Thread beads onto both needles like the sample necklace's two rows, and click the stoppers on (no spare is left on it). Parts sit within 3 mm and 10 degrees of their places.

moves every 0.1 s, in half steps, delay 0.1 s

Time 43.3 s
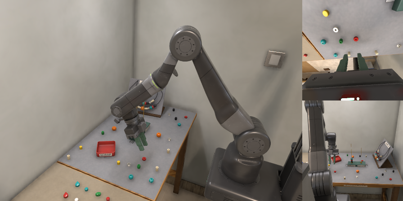C528 R499664444538591483541500591028e527538430

R568534446
R560540457
R539540475
R520532487
R508518496
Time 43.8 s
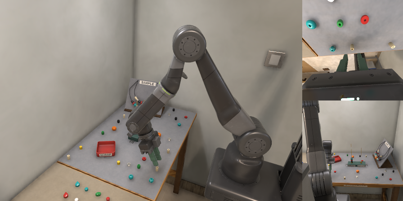C528 R514673433538591483541500591028e528537424

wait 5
R502500501
hold
hold
hold
R502512501
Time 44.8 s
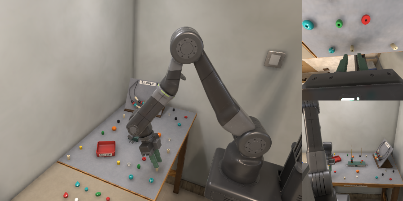C528 R514675433538591483541500591028e526538424

R502526501
R502532501
R501530498
R501522498
R503514500
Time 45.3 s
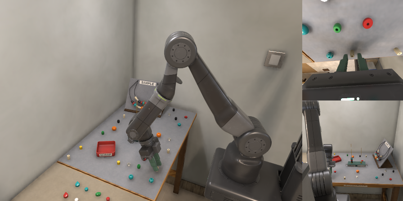C528 R514681433539591483541500591028e522542424

R502506501
hold
hold
hold
R503498500500500500482
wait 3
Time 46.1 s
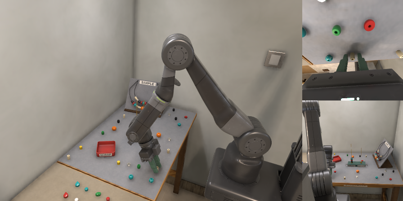C528 R514683433539591483541500591028e520544424

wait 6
R502500501500500500497
hold
hold
R498478509
R493456520
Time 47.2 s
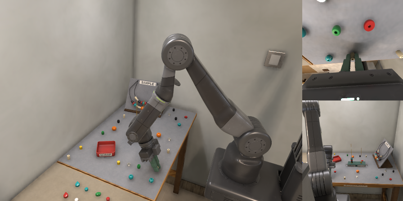C528 R514683433539591483541500591012e520544424

R485434539
R479422554
R477416568
R474416571
R472418574
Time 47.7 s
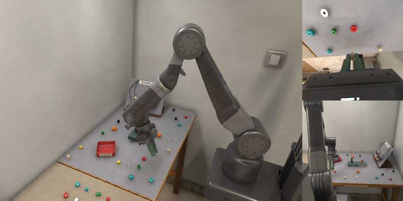C528 R509666444538591482541500591012e531535430

R472418574
R472420574
R469422574
R469422574
R469422577
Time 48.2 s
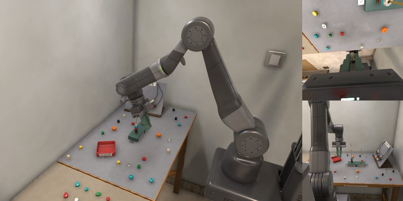C528 R501645464538591482541500591012e538531437

R469424577
R467430577
R467442577
R469456574
R475476559
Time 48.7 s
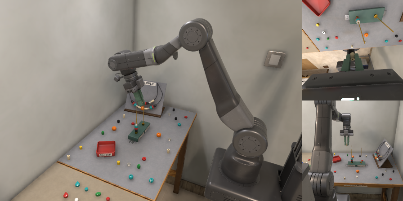C528 R492625485538591483541500591012e537534445

R483494542
R492500521
hold
hold
hold
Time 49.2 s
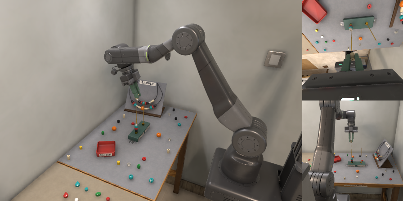C528 R487623495539591482541500591012e533539450

hold
R501500498
hold
R500500497
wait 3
R501502498
R501506498
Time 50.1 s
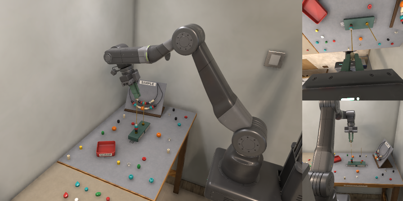C528 R487623494539591483541500591012e533539450

R501512498
R504514498
R504516498
R501520498
R500538500
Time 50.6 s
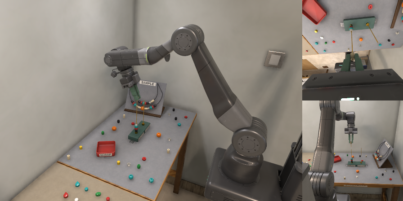C528 R487626494539591483541500591012e532540451

R501556498
R501574498
R501584498
R501582498
R501572498
